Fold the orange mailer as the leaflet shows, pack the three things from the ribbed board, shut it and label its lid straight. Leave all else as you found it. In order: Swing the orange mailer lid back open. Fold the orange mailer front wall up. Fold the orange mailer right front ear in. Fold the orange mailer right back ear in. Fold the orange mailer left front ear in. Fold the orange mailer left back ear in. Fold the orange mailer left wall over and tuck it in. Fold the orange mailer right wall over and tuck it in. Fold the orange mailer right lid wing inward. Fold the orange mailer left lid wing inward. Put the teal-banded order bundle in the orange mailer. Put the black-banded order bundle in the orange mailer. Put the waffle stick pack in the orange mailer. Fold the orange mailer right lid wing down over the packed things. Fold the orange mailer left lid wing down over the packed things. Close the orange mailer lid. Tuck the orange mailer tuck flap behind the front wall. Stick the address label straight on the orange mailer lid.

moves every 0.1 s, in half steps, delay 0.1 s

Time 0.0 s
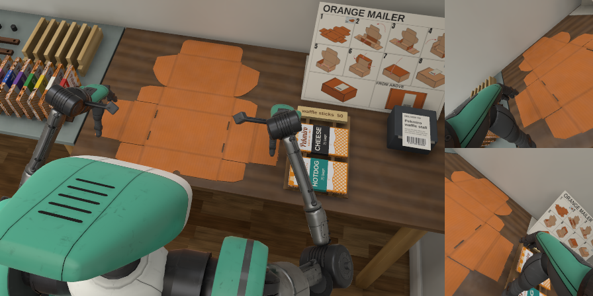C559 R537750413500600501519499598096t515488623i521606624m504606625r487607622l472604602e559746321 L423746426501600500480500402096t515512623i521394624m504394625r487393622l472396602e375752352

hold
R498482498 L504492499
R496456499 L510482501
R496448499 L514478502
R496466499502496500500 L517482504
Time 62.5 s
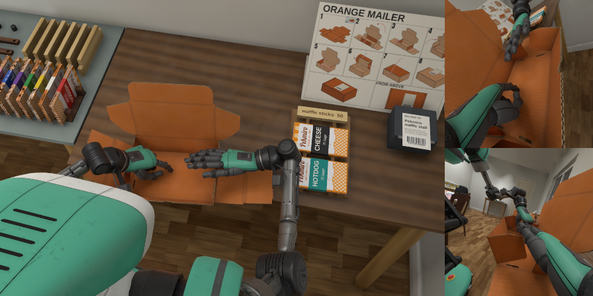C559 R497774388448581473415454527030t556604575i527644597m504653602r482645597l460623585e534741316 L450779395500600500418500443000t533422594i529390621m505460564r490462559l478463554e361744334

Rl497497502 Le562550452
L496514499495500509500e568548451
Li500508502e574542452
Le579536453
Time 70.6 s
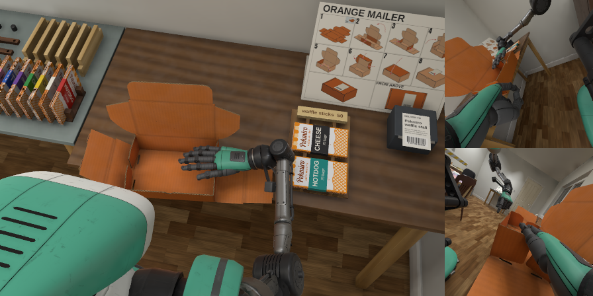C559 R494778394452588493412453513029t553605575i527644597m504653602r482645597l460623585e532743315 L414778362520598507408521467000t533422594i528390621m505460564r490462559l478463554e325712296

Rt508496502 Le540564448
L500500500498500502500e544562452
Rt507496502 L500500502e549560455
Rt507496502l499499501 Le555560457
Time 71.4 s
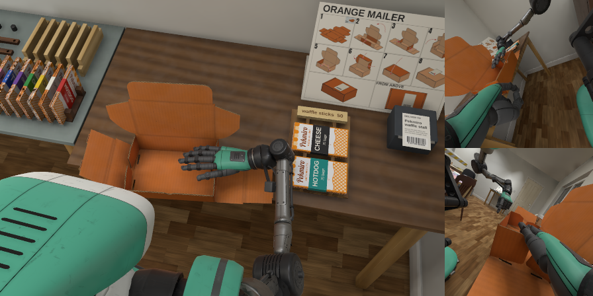C559 R494778393452588493412453512029t556604574i527644597m504653602r482645597l460623585e532743315 L414778362519598506408520467000t533422594i528390621m505460564r490462559l478463554e342733280

Rt507495502
Rt506496502
hold
Rt505496502
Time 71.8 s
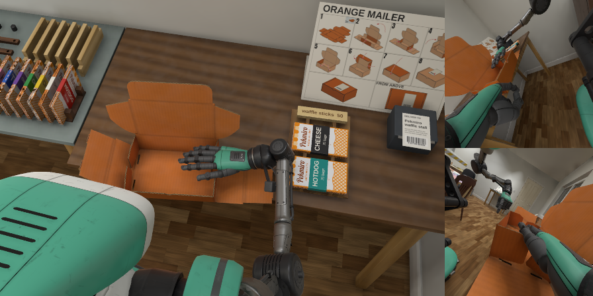C559 R494778393452588493412454512030t557603574i527644597m504653602r482645597l460623585e532743315 L414778362519598506408520467000t533422594i528390621m505460564r490462559l478463554e342733280

Lt500506508i499500501m500501504r500500501
Rt504497502 Lt497527523i497501502m500501522r500505511l501502504
Rl500500501 Lt490564531i494503502m499474552r499491546l501502528
Rt503497503 Lt487574521i494504502m499441554r496460561l498479551
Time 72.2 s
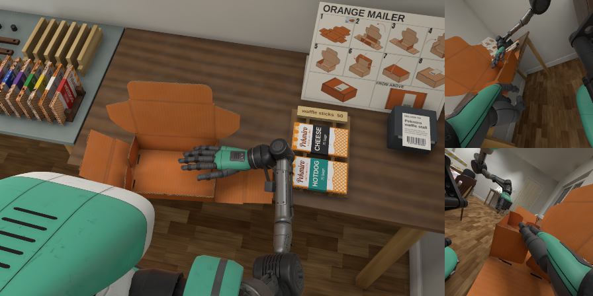C559 R494778393452588493412454512030t556603574i527644597m504653602r482645597l460623585e532743315 L414778362519598506408520467010t530450619i525391623m505459592r490468577l480467563e342733280

Rt504497503 Lt487556506m499443534r498433546l491441545
Rl500499501 Lt491533496m500465508l493437520
Lt495515496m500482499r500474501l498460497
Lm500489500r500486498l501486494
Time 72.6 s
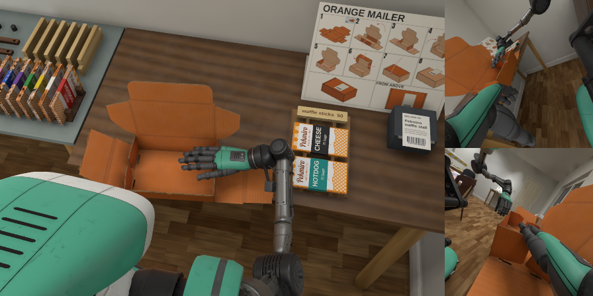C559 R494778394452588493412454512029t555604575i527644597m504653602r482645597l460622586e532743315 L414778362519598506408520467096t516509624i521394624m504400625r488402623l472405607e342733280

Rl500500499 Lt499503499r500491498l501493496
Lm500498500
Ll499494497
Rt506497502l499501497 Ll499494497
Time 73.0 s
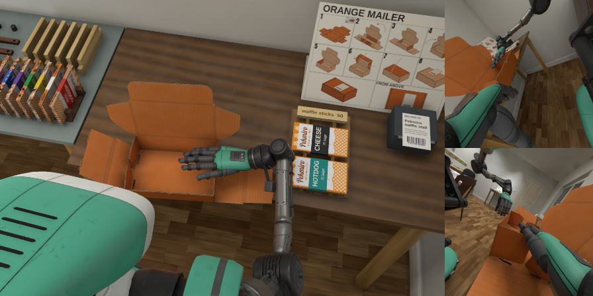C559 R494778394452588493412454513030t555604575i527644597m504653602r482645597l461621588e532743315 L414778362519598506408520467096t515512623i521394624m504393625r488393621l473401605e342733280

Ll499495497
Rt506496501l499502496
Rt505497502l499502496
Rt505497501l499503495
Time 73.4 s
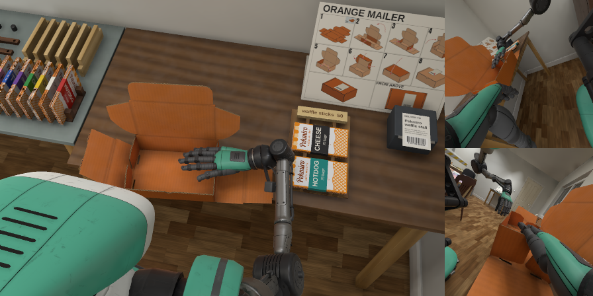C559 R494778394452588493412453513030t556604574i527644597m504653602r482645597l460622587e532743315 L414778362519598506408520467096t515512623i521394624m504393625r488393621l473399604e342733280

Rt504497502l499503494
Rt506496501l499504493
Rl499504493
Rt505497502l499503494
Rt502498502l499503493
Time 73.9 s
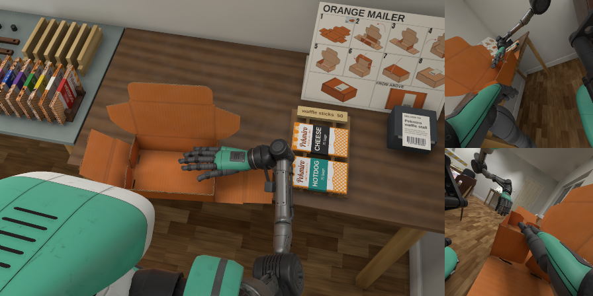C559 R494778393452588493412454513031t558603574i527644597m504653602r482645597l460625582e532743315 L414778362519598506408520467096t515512623i521394624m504393625r488393621l473399604e342733280

Rt504497502l499503494
Rt505496501l499503493
Rl499502494
Rt507495502l499502495
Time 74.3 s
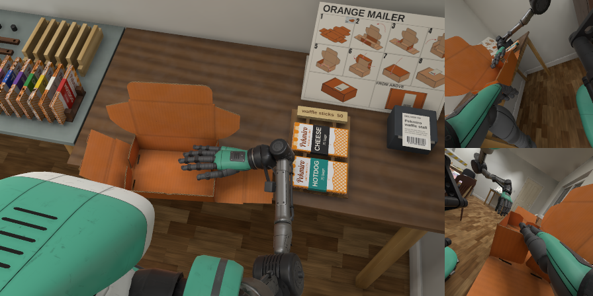C559 R494778393452588493412453512029t554604574i527644597m504653602r482645597l460628578e532743315 L414778362519598506408520467096t515512623i521394624m504393625r488393621l473399604e342733280

Rt510494502l499501496
Rt505497503l499501497
Rt504497503l499500497
Rt502498503l499500497
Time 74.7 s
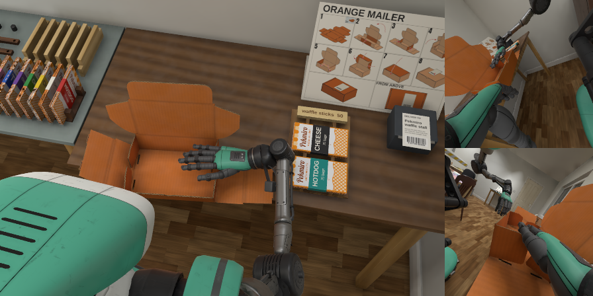C559 R494778393453588493412454512031t557603574i527644597m504653602r482645597l459629577e532743315 L414778362519598506408520467096t515512623i521394624m504393625r488393621l473399604e342733280

Rl499500498
Rt503497503l499500498
Rt506496503l499500498
Rt506496503l499500498
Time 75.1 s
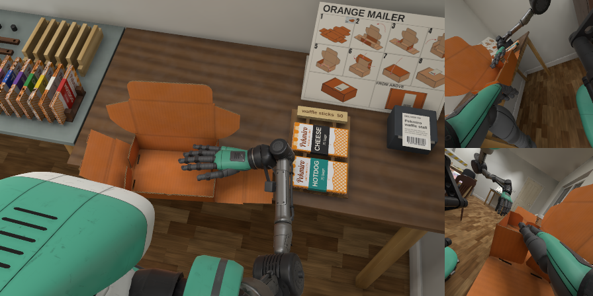C559 R494778393452588493412454512030t556604574i527644597m504653602r482645597l459628577e532743315 L414778362519598506408520467096t515512623i521394624m504393625r488393621l473399604e342733280

Rt505497503l499500498
Rt502498502l499500498
Rl499500498
Rt505496502l499500498
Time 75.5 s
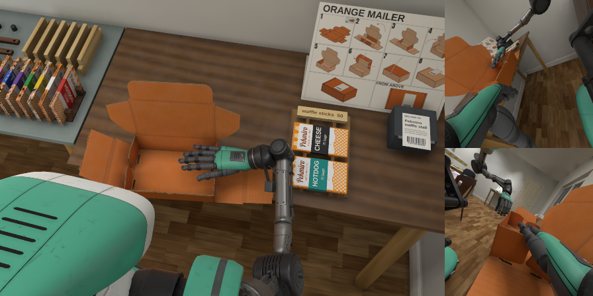C559 R494778393452588493412454512030t555604575i527644597m504653602r482645597l459628579e532743315 L414778362519598506408520467096t515512623i521394624m504393625r488393621l473399604e342733280

Rt505496502l499500497
Rt506496502l499500497
Rt504497502l499501497
Rl499501497
